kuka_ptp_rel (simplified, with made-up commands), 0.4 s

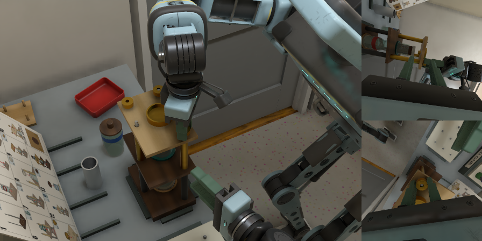R joints 140 15 -80 83 105 -106 -65, 510 -40 293, 0 0 -100, 68 73 0, 26. L joints 90 51 -55 112 132 -28 34, 535 72 265, 24 -97 0, -1 0 100, 36. Torso joints 313. Camera 793 544 1066, -28 -59 -75, -90 43 -1

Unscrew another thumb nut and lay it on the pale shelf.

R: PTP_REL {A1 -2.91, A2 -0.73, A3 4.31, A4 -0.08, A5 -3.07, A6 -3.22, A7 -48.26}
R: GRIP(15.2)
